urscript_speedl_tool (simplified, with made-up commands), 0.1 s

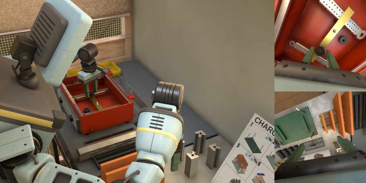R 88 701 776, 0 100 0, -37 0 93, 110. L -216 862 1386, 1 100 -1, -65 0 -76, 41. Base. Camera 943, 0 53 85, 100 0 0

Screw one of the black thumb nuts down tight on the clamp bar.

right: speedl(in_tool([0.000, 0.000, 0.000, 0.00, 0.00, 0.00]), a=5)
right: rq_move(0)
left: speedl(in_tool([0.000, 0.000, 0.000, 0.00, 0.00, 0.00]), a=5)
left: rq_move(253)
set_base([0.000, 0.000, 0.00])
